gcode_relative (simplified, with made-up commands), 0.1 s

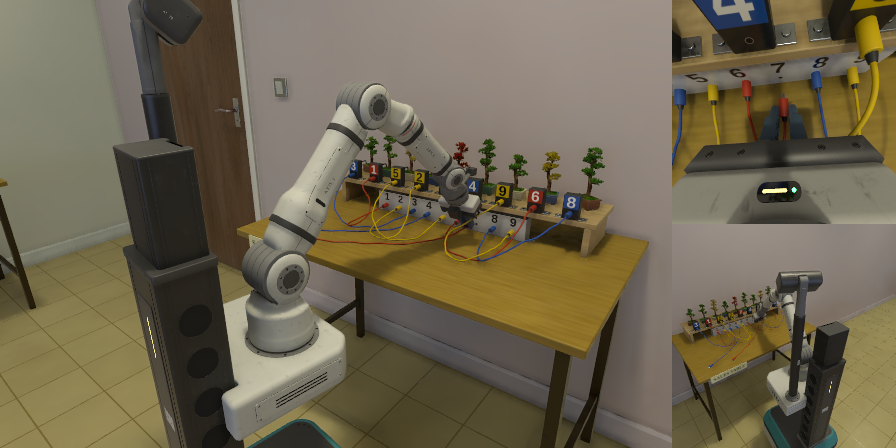R 746 15 49, 57 8 -82, 14 -99 0, 13. Base. Camera -370 -766 568, 57 74 -36, 78 -63 -4

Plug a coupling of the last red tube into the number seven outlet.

G91 G1 X1.5 Y0.5 Z-3.3 A0.0 B-0.1 C0.4 S0.0
